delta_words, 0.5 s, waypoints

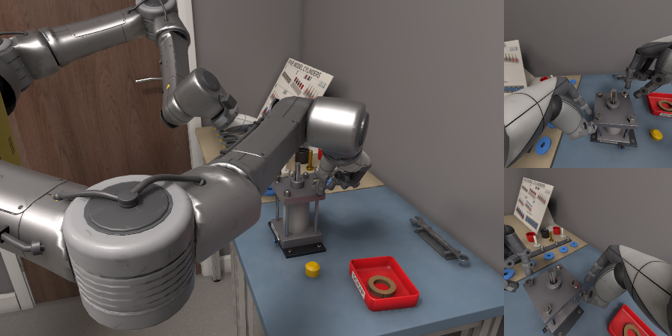R 144 352 668, -27 91 33, 78 0 63, 7, tips 16 34 134, 17 68 135, 6 47 80, -11 44 72. L 36 352 749, 26 91 -33, -78 0 -63, 8, tips 16 -33 134, 17 -67 135, 7 -47 80, -11 -43 71. Base. Camera 500, -1 42 91, 100 2 0

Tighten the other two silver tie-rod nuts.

R up 4 away 8 tipnear 14 ccw 22 tipright 22 open 9t499494500i499506500m500500500r500500500 L right 0 close 1t500499500i499500500m500500500r500500500 B500500500
